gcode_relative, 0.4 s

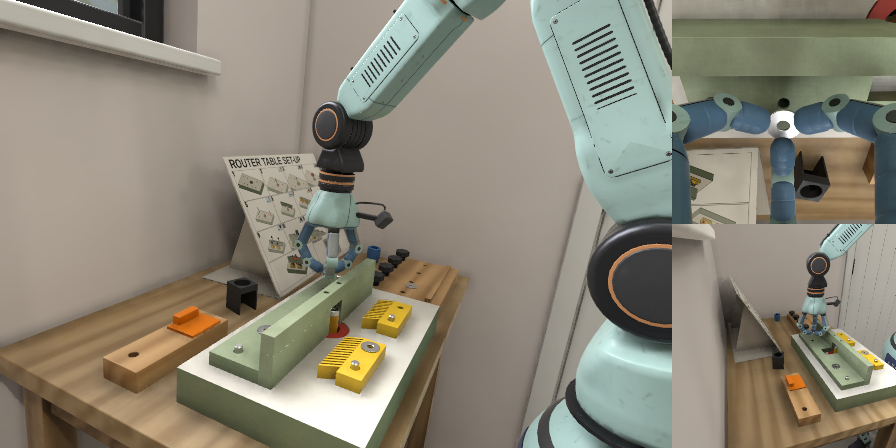R 370 -145 65, 0 0 -100, 59 81 1, 19, tips 0 -19 131, 15 8 132, -14 7 132. Base. Camera 167 481 312, 29 -93 -23, -94 -32 10

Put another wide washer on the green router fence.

G91 G1 X1.0 Y0.4 Z-9.1 A0.0 B0.0 C0.0 S3.6
